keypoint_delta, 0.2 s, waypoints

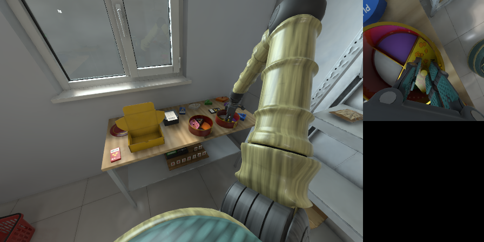R 368 590 746, 0 100 0, -48 0 -88, 22. Base. Camera 638, 0 62 78, 100 0 0

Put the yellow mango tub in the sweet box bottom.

R500483501502499504498499496
